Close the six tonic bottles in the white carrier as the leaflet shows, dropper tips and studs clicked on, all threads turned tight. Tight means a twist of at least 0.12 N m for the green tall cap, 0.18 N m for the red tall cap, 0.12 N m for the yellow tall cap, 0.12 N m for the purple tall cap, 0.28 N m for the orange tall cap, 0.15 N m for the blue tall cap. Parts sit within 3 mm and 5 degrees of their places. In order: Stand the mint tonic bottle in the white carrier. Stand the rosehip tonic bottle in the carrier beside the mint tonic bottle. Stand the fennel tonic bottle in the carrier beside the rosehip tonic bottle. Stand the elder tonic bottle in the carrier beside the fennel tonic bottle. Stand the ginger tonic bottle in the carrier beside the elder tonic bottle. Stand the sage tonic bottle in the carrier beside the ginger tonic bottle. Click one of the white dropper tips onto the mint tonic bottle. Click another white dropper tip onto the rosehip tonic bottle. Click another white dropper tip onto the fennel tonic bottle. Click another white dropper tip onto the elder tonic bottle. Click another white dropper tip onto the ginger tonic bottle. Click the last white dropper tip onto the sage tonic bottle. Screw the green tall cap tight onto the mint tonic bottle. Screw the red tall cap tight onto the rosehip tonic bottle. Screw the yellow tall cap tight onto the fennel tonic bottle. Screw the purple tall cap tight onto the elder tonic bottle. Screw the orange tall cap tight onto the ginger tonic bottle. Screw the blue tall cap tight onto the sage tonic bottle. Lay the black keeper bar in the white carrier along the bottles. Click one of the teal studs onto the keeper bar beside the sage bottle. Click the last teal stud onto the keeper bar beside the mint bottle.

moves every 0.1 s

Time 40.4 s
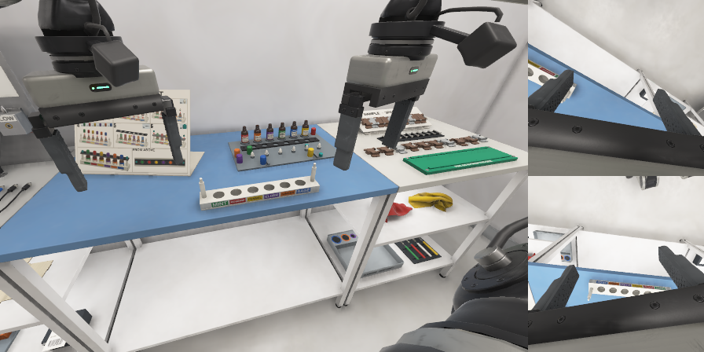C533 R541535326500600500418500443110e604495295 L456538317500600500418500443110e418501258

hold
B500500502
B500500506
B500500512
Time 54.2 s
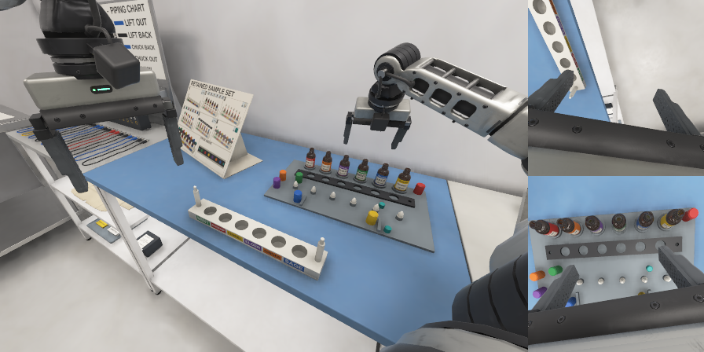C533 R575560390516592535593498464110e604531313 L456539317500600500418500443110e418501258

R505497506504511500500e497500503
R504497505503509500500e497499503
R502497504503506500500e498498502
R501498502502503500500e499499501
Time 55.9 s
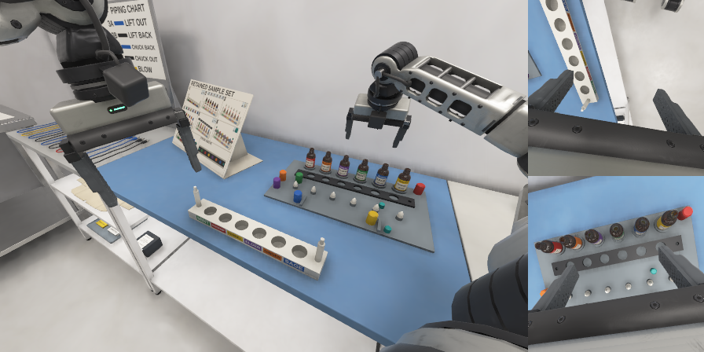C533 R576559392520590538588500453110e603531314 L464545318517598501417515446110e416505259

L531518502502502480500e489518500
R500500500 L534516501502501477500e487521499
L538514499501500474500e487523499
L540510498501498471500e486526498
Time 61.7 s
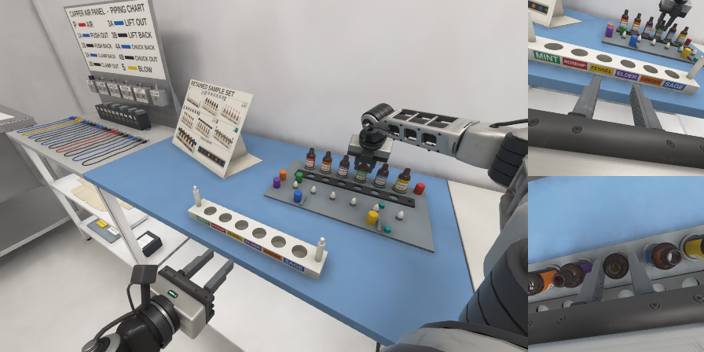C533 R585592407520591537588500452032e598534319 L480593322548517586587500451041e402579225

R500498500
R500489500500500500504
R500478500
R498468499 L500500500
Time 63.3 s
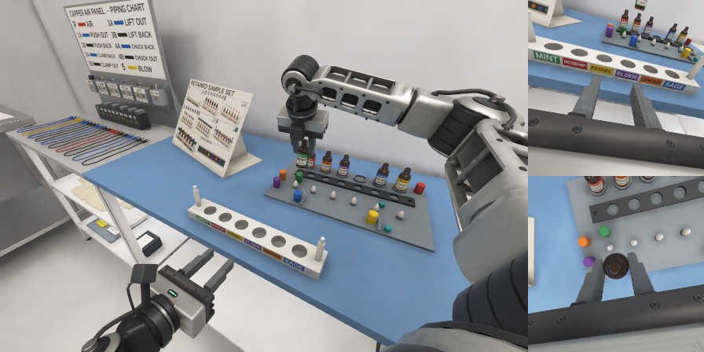C533 R526566386517593533589500454032e580528332 L480592322548517586587500451041e402579225

R442500479
R442500479499500501500
R442500480499500501500
R443500480498499501500e455493509
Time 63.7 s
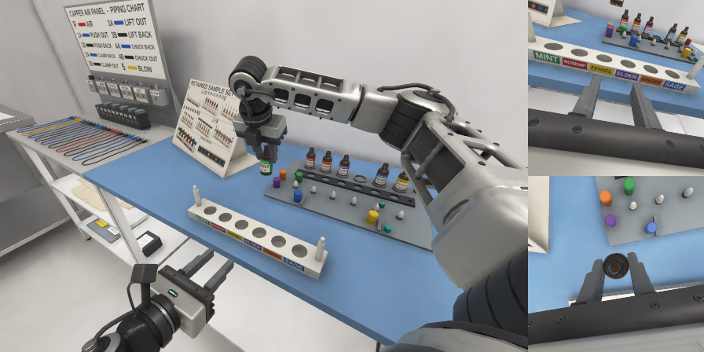C533 R501566377516593532589500454032e562527338 L480593322548517586587500451041e402579225

R443500479e454495506
R442499479499499501500e450496503
R443502479e449492499
R449508482499500501500e454493496
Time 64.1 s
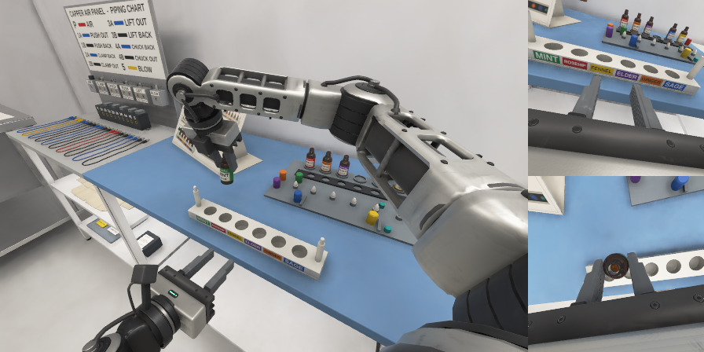C533 R476567367516594530589499455032e541524339 L480593322548517586587500451041e402580225

R458517485499500501500e463502495
R473528491e477511497
R488533496
R497532499
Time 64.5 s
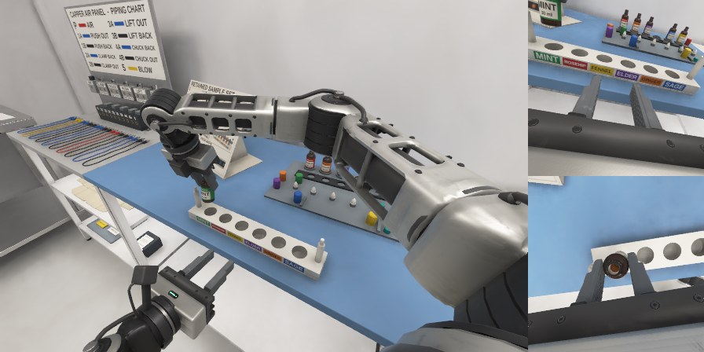C533 R466579364515594529589500455032e529528338 L480593322548517586587500451041e402580225

R499527499
R500517500
R501508500
hold
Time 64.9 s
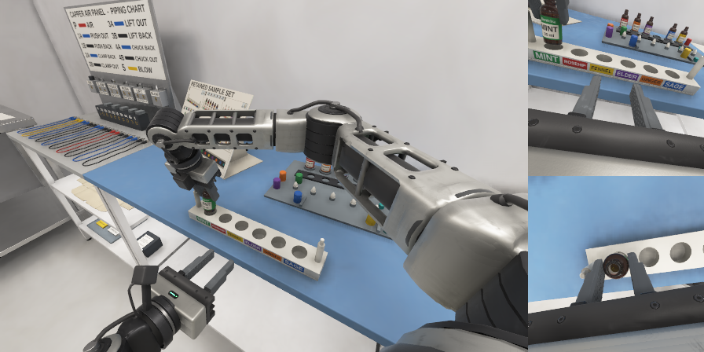C533 R466586364515594529589500455032e529532338 L480593322548517586587500451041e402580225

hold
hold
R499502500
R499505500
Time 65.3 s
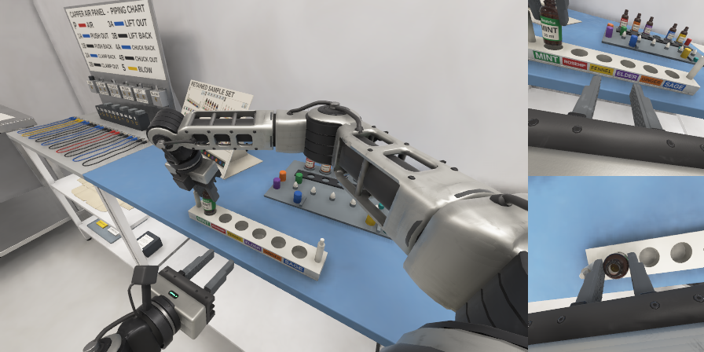C533 R466587364515594529589500455032e529532338 L480593322548517586587500451041e402580225

R500505501
R501504502
R501504501
R500505500501500500500
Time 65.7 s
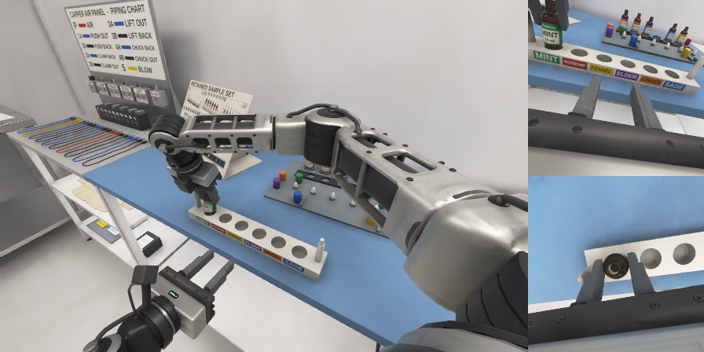C533 R466589364515594529589500455032e529533338 L480593322548517586587500451041e402580225

hold
R500501500501500499500
hold
hold
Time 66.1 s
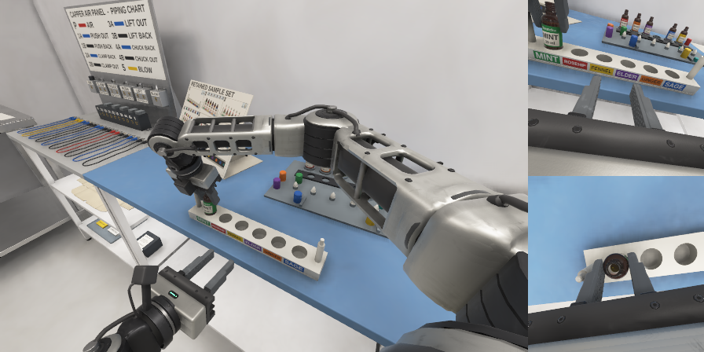C533 R466589364516594530589500455032e529534338 L480593322548517586587500451041e402580225

R500503499503500499500
R499506498505500498500
R498508497505500497500
R499507498504500498500
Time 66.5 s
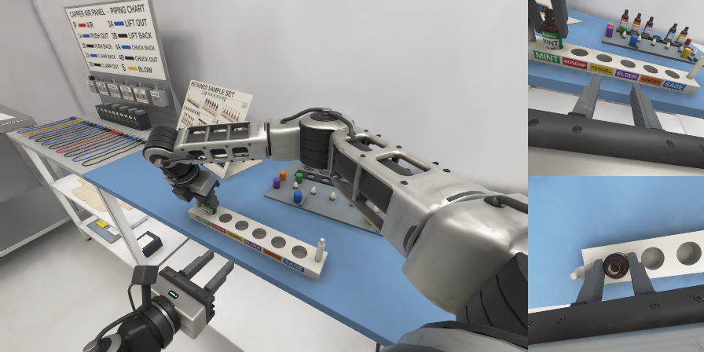C533 R466592363519591536589500455032e527534337 L480593322548517586587500451041e402580225

R500504499503500499500
R500502499
hold
hold
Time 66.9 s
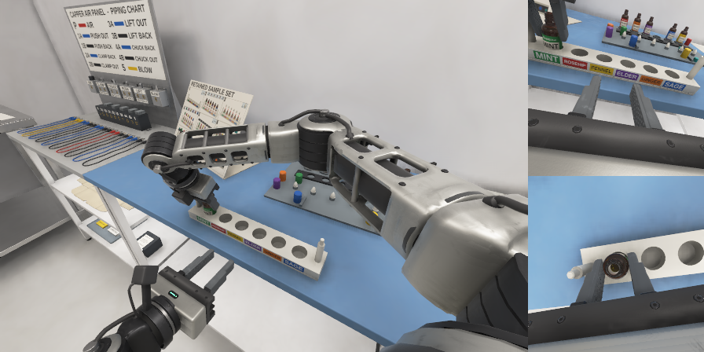C533 R466593363519591538589500455032e527535337 L480593322548517586587500451041e402580225

R500500500500500500510
R500500500500500500506
hold
hold
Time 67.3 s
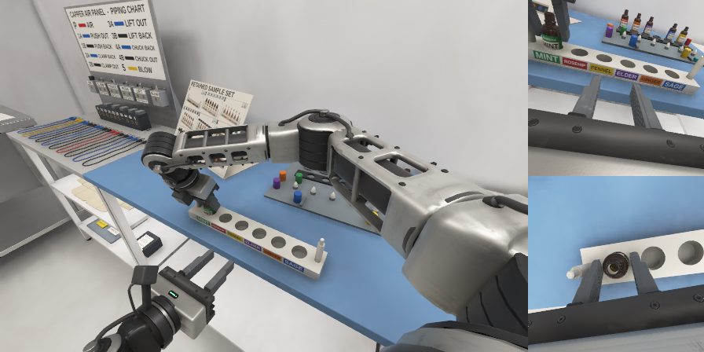C533 R466593363519591538589500455038e527535337 L480593322548517586587500451041e402580225

R500498500
R500491500
R500482500
R500473500
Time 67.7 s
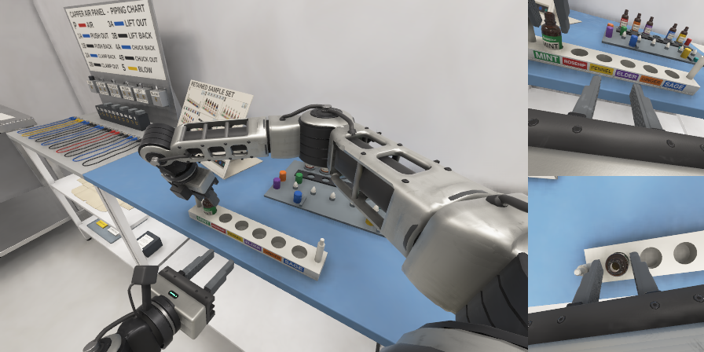C533 R466587363519591538589500455038e527533337 L480593322548517586587500451041e402580225

R502469502
R511472509
R522479518
R534488528501501499500
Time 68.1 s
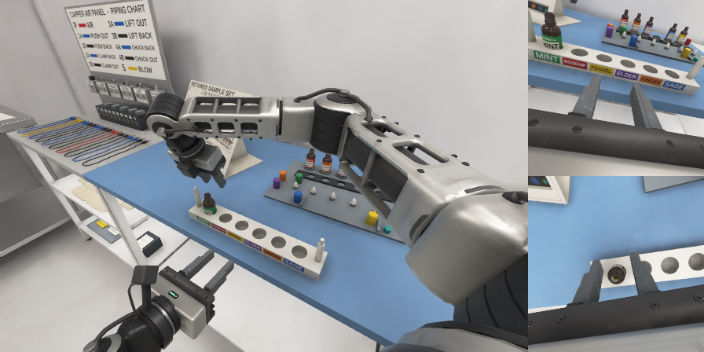C533 R472577369519590538589500455038e532528338 L480593322548517586587500451041e402580225

R543496535
R547499538
R547500539501500499500
R547500539502500499500
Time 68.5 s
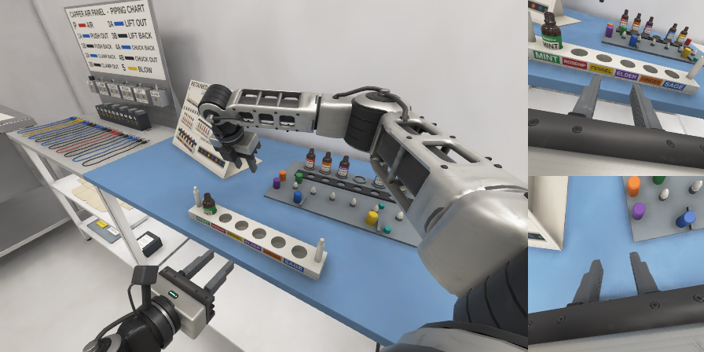C533 R492576385521590539589500454038e547528340 L480593322548517586587500451041e402580225

R547500538502501499500
R547499538e526499497
R546499538502500499500e523497496
R546499538
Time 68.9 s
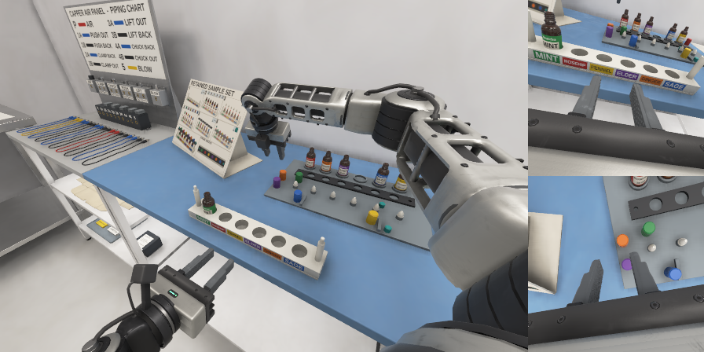C533 R513575402522588541589500454038e559526339 L480592322548517586587500451041e402579225

R546499538
R547499538502501500500
R546499537502501499500
R545500536
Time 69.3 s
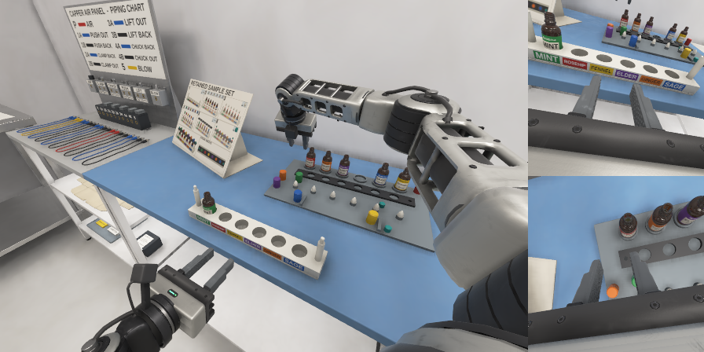C533 R533574419523588542588500453038e564528338 L480592322548517586587500451041e402579225

R540501534502500499500
R530506526
R519510516
R509509508
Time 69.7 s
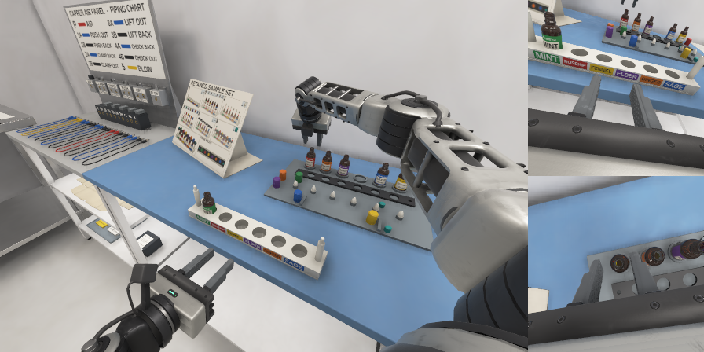C533 R545577428524587544588500453038e562530338 L480592322548517586587500451041e402579225

R502505503
hold
R499501500
hold
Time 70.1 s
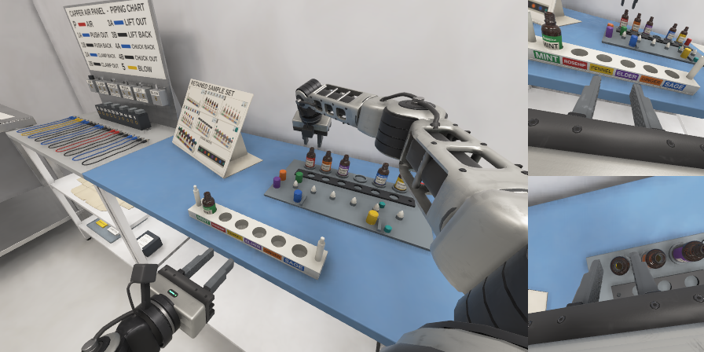C533 R545578429523587544588500453038e561530339 L480592322548517586587500451041e402579225

hold
R499512499500500500505
R499523499
R500528500
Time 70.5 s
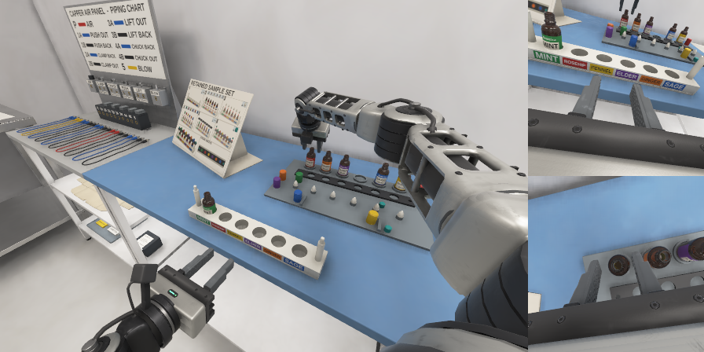C533 R545585429524587544588500453043e561532339 L480592322548517586587500451041e402579225

R500526500
R500518500
R500508500
hold
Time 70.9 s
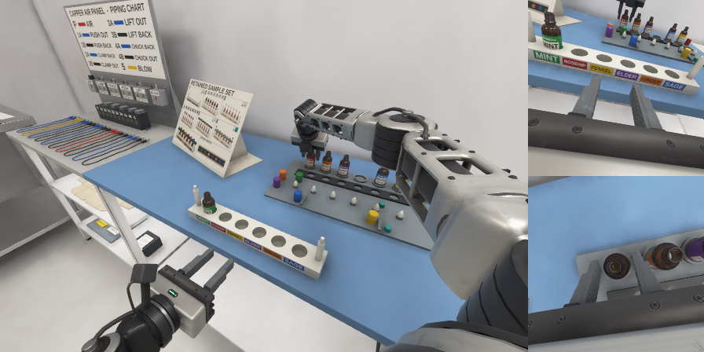C533 R545591429523587544588500453043e561536339 L480592322548517586587500451041e402579225

R500500500
hold
hold
R500500500500501500493
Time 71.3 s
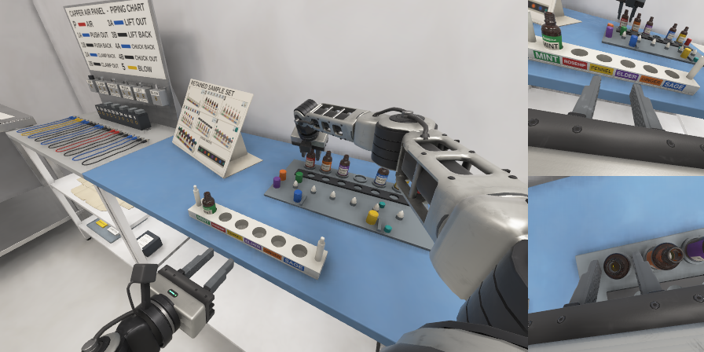C533 R545591429524587544588500453043e561536339 L480592322548517586587500451041e402579225

hold
R500500500500500500500
hold
hold
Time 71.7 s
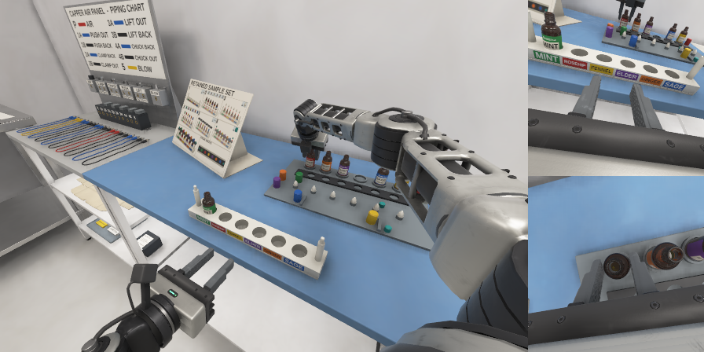C533 R545591429524587544588500453036e561536339 L480592322548517586587500451041e402579225

R500500500500500500493
hold
R500500500500500500493
hold
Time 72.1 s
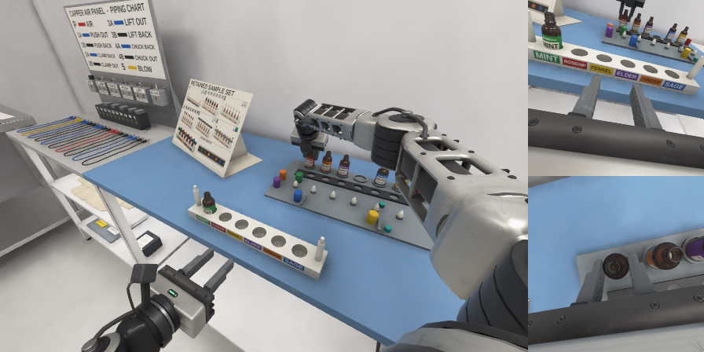C533 R545591429524587544588500453032e561536339 L480592322548517586587500451041e402579225

hold
R500498500500500500504
R500489500
R500478500
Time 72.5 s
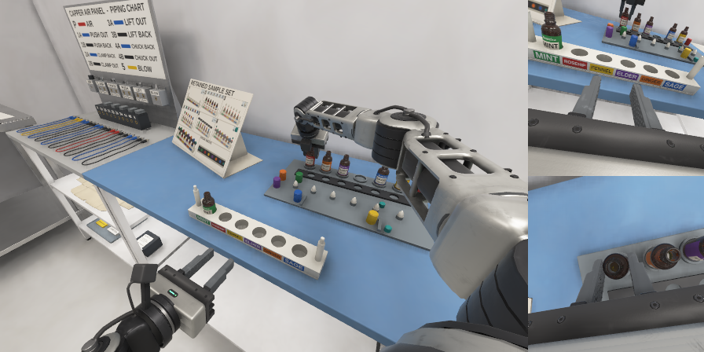C533 R545588429524587544588500453032e561535339 L480592322548517586587500451041e402579225

R499468499
R497461496
R489458488
R480460479499500500500
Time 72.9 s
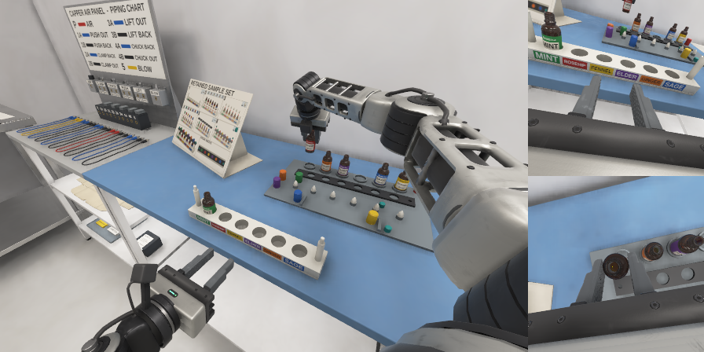C533 R542571425523587544588500453032e563529338 L480592322548517586587500451041e402579225

R470472469498500501500e509483496
R462486461e508488497
R459495457498499500500e505496498
R458500456498499501500e500498500
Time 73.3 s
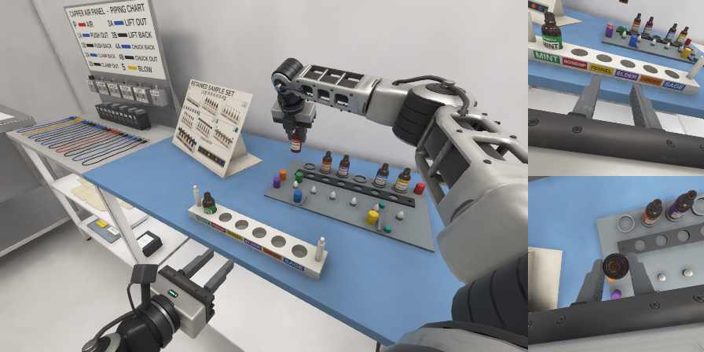C533 R526566408522588542589500454032e567524337 L480593322548517586587500451041e402579225

R457502455497500501500e493499502
R456501455497500501500e488499503
R456501455e483498504
R456501455498500501500e480498504
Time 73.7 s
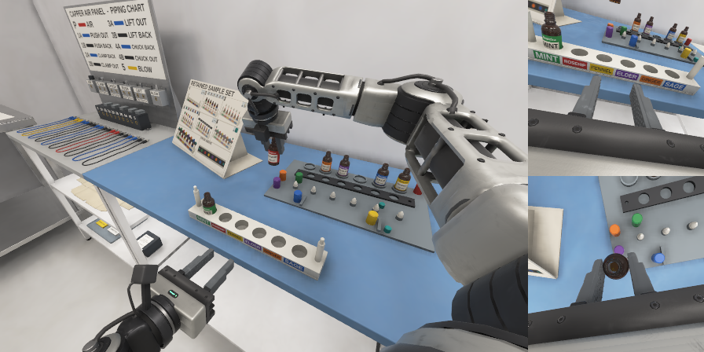C533 R507566389521589540589500454032e563523338 L480593322548517586587500451041e402579225

R457501456498499501500e477497504
R457501456497499501500e474496503
R457501456
R458502457498500501500
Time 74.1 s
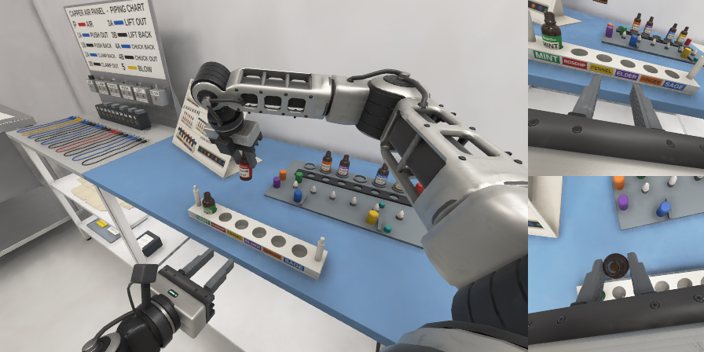C533 R488566369520590538589500455032e551522339 L480593322548517586587500451041e402579225

R463509461e470495500
R469518468498499501500e474497499
R481527480e484506500
R492534491e492513501
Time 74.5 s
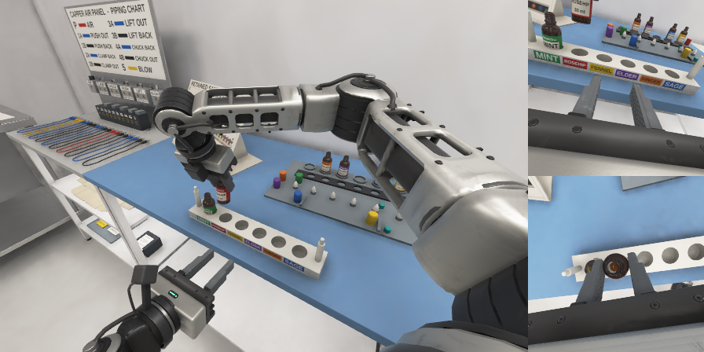C533 R478576358519591536589500455032e540522339 L480593322548517586587500451041e402580225

R498532498
R499527500
R500517500
R500507500
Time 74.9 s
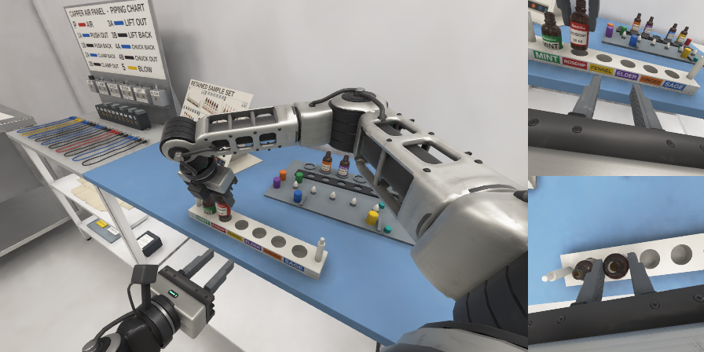C533 R477585357518591536589500455032e539527339 L480593322548517586587500451041e402579225

R500502500
hold
hold
hold
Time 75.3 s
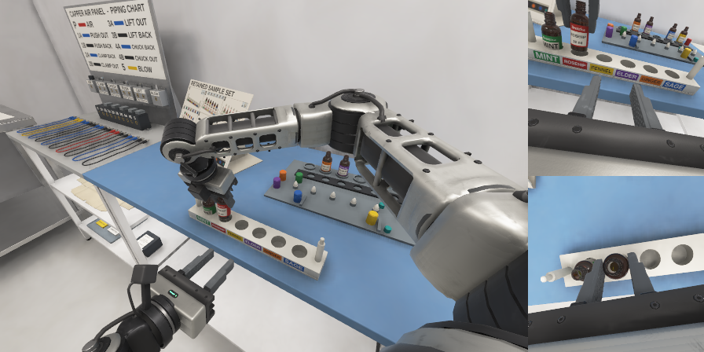C533 R477586357518591536589500455032e539527339 L480593322548517586587500451041e402579225

R501502500
R501505501500501500500
R501505502
R501503502
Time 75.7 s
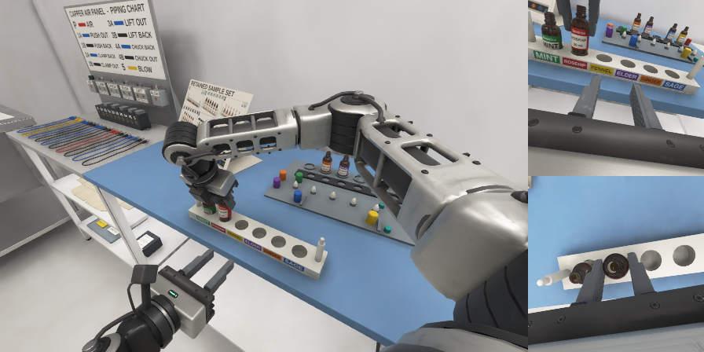C533 R477587358519591536589500454032e539528339 L480593322548517586587500451041e402579225

R500503500501500500500
R500504499502500499500
R500503499
R500501500
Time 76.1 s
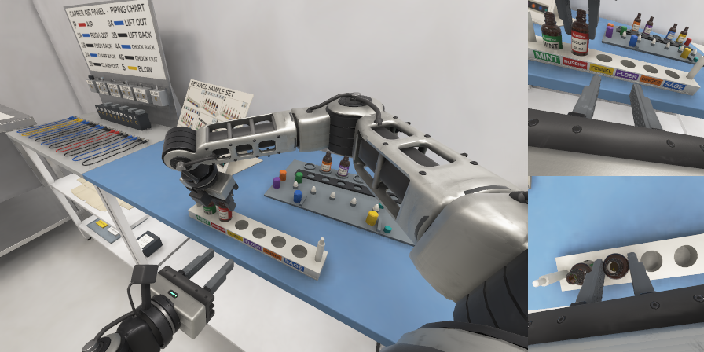C533 R478589358519591538589500454032e538529339 L480593322548517586587500451041e402579225

hold
hold
R499504499503500499500
R498507498505500498500
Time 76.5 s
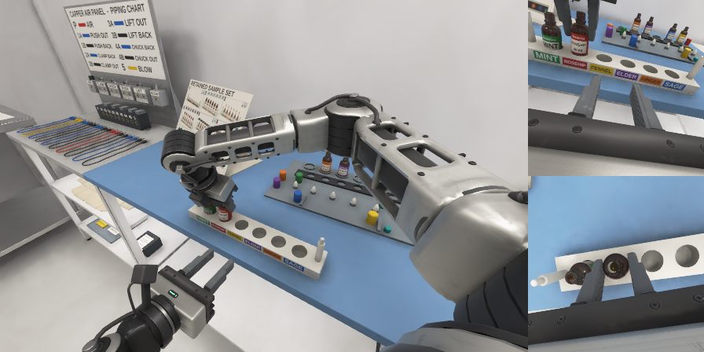C533 R477590357520589540589500454032e538529339 L480593322548517586587500451041e402579225

R499508498505500497500
R499507498504500498500
R499504499503499499500
R500501500
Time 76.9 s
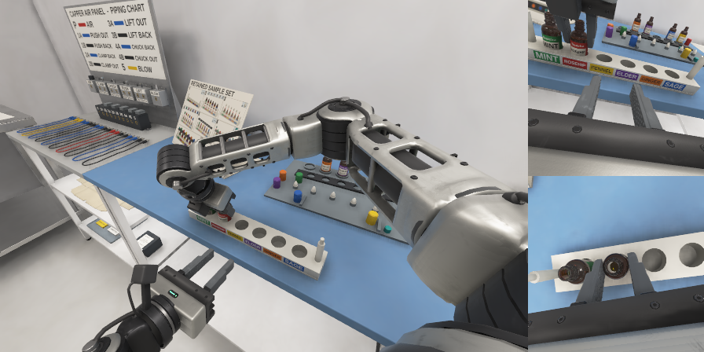C533 R477592357522587545589500455032e535530339 L480593322548517586587500451041e402579225

R500500500500500500500
hold
R500500500500500500510
R500500500500500500506
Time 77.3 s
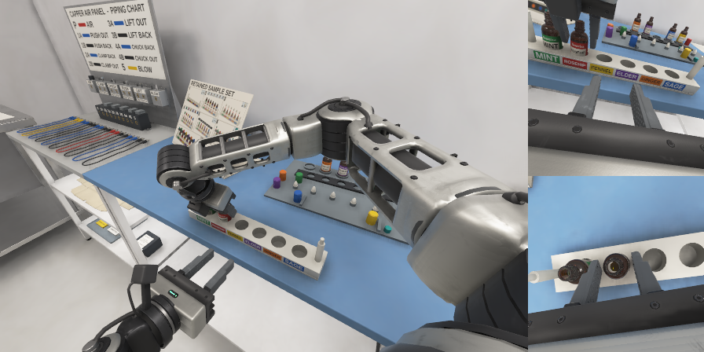C533 R477592357522587545589500455042e535530339 L480593322548517586587500451041e402579225

R501498500
R501491500
R500481500
R500473500
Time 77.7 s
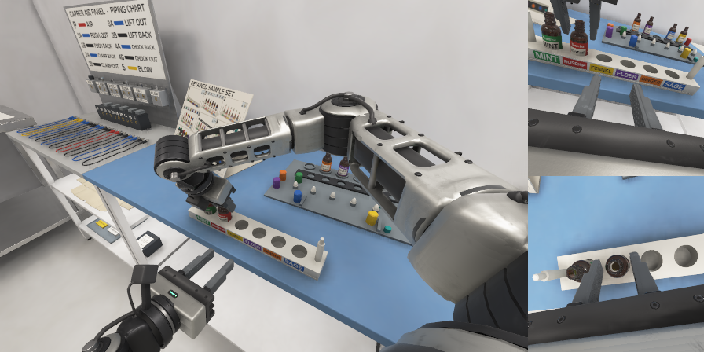C533 R477587357522587545589500455038e535529339 L480593322548517586587500451041e402579225

R502468500
R513471503
R527478507
R542489512499501500500
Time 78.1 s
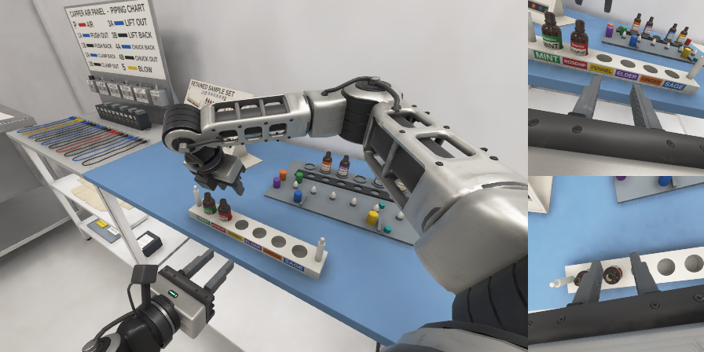C533 R485576359522587545589500455038e542523339 L480593322548517586587500451041e402579225

R552496514e552498498
R556500515499500500500e558498493
R557500515499500500500
R557500515499501500500
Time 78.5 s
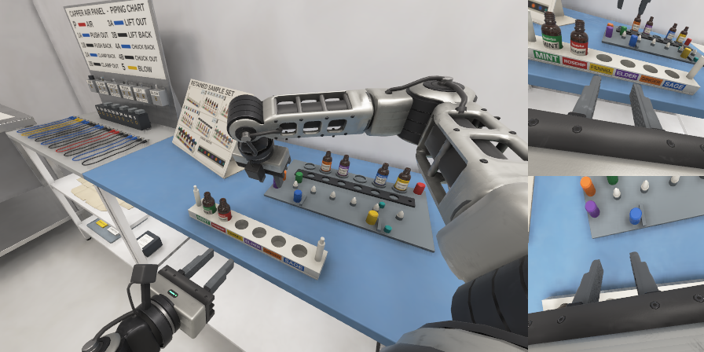C533 R510575366522588543589500455038e566523337 L480593322548517586587500451041e402579225

R557500515499501501500
R557500515
R557499515499500500500
R556499515
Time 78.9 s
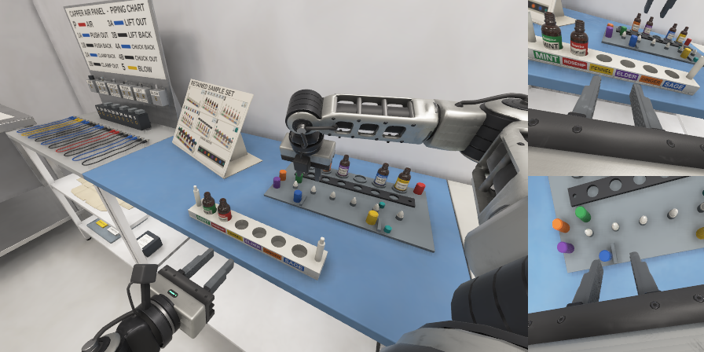C533 R535575372521589541589500454038e589527327 L480593322548517586587500451041e402579225

R556500515499501500500
R557500515
R557500515499500500500
R557500515499500500500
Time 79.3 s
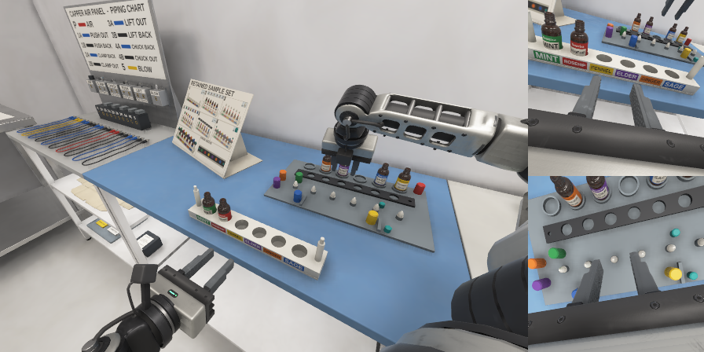C533 R559575379521589540589500454038e603532314 L480593322548517586587500451041e402579225

R556500515
R556499515499501500500
R557499515
R557499515499500501500e508507485
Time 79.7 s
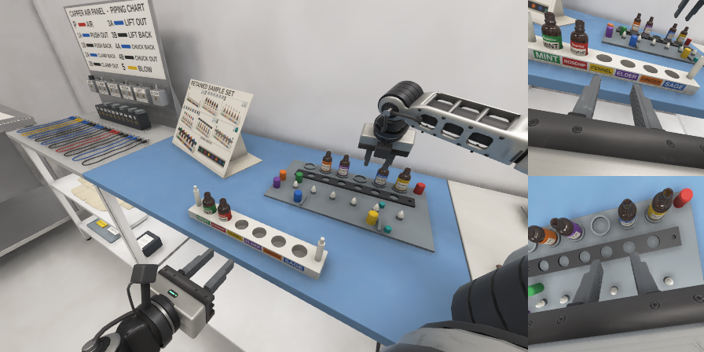C533 R584575386521590538588500453038e610534305 L480593322548517586587500451041e402579225

R556500515e506506488
R554500514e503504494
R549501513
R538506510500501500500
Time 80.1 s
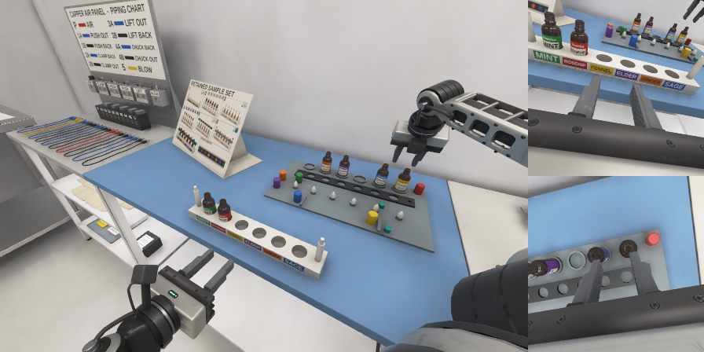C533 R607576392520591538588501453038e612536301 L480593322548517586587500451041e402579225

R524510507
R511509504
R503505501
R500502500
